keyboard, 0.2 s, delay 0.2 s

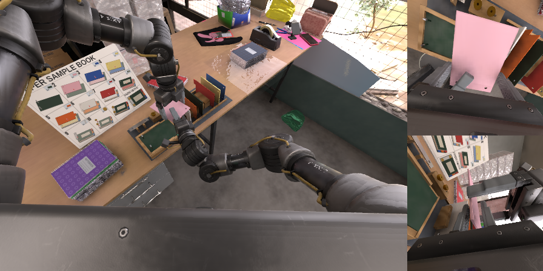R -127 519 429, -47 0 88, 0 -100 0, 26. L -125 511 447, 0 100 0, 60 0 80, 100. Base. Camera 1427, 0 85 52, 100 0 0

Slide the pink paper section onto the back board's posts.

R> d14 s24 k1 L> a9 f1 w1 e1 x10
